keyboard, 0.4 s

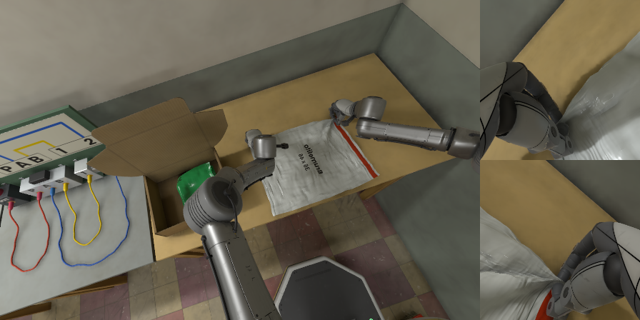R 327 870 578, 0 100 1, -36 -1 93, 0, tips 19 47 121, 19 62 123, 7 47 76, -11 43 68. L -40 868 459, -16 99 -2, 26 2 -97, 0, tips 19 -48 123, 19 -64 124, 7 -47 80, -11 -43 72. Base. Camera 1693, -11 90 42, 99 12 0

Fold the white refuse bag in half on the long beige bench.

R> index 0 0 1 middle 0 0 -4 ring 0 1 -4 L> thumb 4 -29 -19 index 6 26 -19 middle 0 0 -4 ring 0 0 -4
